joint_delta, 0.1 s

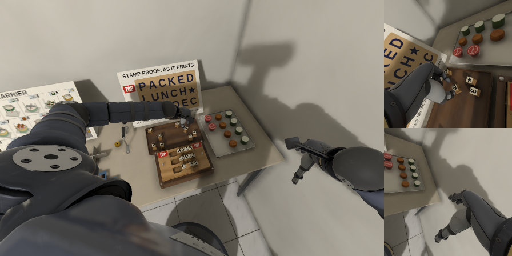R joints 52 45 -59 133 35 -98 69, 458 -146 261, 0 0 -100, 100 0 0, 96, tips 15 -12 123, 21 106 124, 4 106 125, -13 107 122, -28 104 102. L joints 43 58 -71 93 34 -43 53, 556 324 63, 0 0 -100, -100 1 0, 12, tips 15 -28 124, 15 -66 126, 7 -43 74, -10 -40 66, -22 -39 60. Torso joints 785. Base. Head 29 52. Camera 115 37 709, 53 30 -79, 49 -87 0

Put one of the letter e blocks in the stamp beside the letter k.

L493493499487493509501499t499501500i500500500m500500500r500500500l500500500
